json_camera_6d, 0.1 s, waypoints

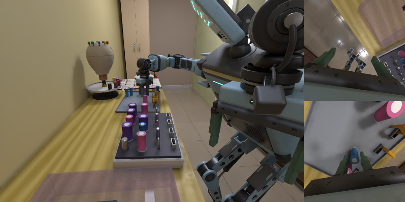R -46 -43 1050, 2 92 38, 68 -29 67, 34. L 169 95 273, 2 93 37, -69 -26 68, 110. Base. Camera 414, -2 -93 -38
{"right": {"position": [-0.046, -0.043, 1.050], "rotation": [-0.730, -0.248, 0.637, 0.683, -0.290, 0.670], "gripper": 0.034}, "left": {"position": [0.169, 0.095, 0.273], "rotation": [-0.727, 0.269, -0.632, -0.686, -0.261, 0.679], "gripper": 0.110}, "base": [0.000, 0.000, 0.000]}

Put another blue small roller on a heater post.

{"right": {"position": [-0.046, -0.043, 1.050], "rotation": [-0.730, -0.248, 0.637, 0.684, -0.291, 0.670], "gripper": 0.020}, "left": {"position": [0.169, 0.094, 0.274], "rotation": [-0.733, 0.268, -0.625, -0.680, -0.263, 0.685], "gripper": 0.110}, "base": [0.000, 0.000, 0.000]}
